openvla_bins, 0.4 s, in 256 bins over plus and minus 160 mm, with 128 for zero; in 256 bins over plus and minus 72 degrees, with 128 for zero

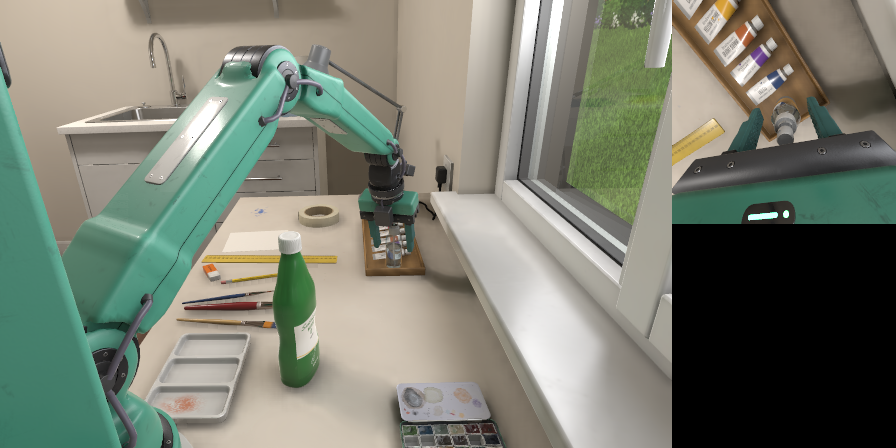R 122 40 923, 18 80 58, 91 9 -41, 62. Camera 461, -4 -92 -39

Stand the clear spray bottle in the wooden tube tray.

120 81 99 138 130 122 179
